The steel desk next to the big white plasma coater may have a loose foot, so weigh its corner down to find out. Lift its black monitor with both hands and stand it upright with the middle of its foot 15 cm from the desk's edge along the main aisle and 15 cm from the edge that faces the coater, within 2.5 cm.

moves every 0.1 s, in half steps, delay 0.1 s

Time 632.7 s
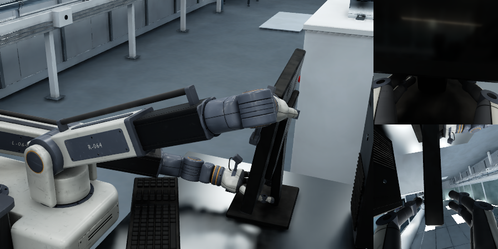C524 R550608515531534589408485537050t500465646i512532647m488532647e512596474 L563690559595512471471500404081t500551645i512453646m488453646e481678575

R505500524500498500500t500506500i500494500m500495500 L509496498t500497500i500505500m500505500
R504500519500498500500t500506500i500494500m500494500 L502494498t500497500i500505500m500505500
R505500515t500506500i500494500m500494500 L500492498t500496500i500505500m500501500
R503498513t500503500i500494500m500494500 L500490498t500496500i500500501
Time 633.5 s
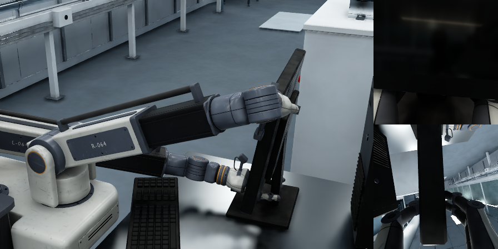C524 R552609522529534590408485535030t500473646i512520647m488520647e514597479 L566689559595512471471500404067t500542645i512457647m488457646e484677574

Rt500512497i500492497m500492497 Lt500495500
Rt500523492i500484493m500485493 Lt500495500
Rt500530487i500478490m500478490 Lt500495500
Rm500479491 Lt500495500
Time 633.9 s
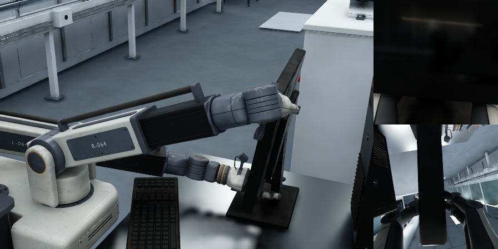C524 R552609522528534590408484535027t500474645i512518647m488518647e515597479 L567689558595512471471500404062t500536645i512457647m488457646e484676574

Ri500478491m500479491 Lt500495500
Rt500528488 L498498502t500495500
R496496497 Lt500495499i500505500m500505500
Lt500484496i500515499m500515499
Lt500474491i500523497m500523497
Lt500471489i500524496m500524496
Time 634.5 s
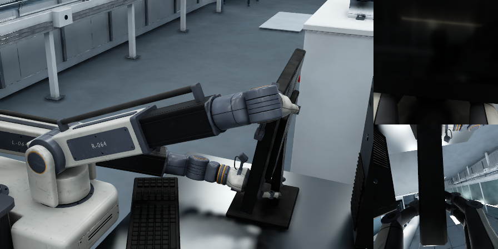C524 R552609522528534590408484535026t500475645i512518646m488518646e515597479 L567689558595512471471500404056t500531646i512458647m488458647e484676574

Lt500470488i500524495m500525495
R496490497 L498490502
R496480497 L498480502
R496464497 L498460502
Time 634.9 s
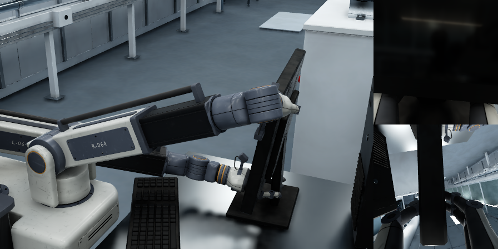C524 R552609522528534590408484535026t500475645i512518647m488518646e515597479 L567689559595512471471500404054t500530645i512460647m488459647e484676574

R495442497 L498438502
R491432494 L497420505
R491436494 L494422507
R493454492 L494432507
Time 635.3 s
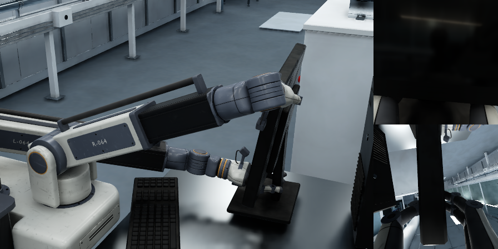C524 R552602522528535590408484535026t500475645i512518647m488518646e515590479 L567682558595513471471499404054t500531645i512460646m488460646e483670574

R493472494 L497450505
R493484492
hold
R495490495
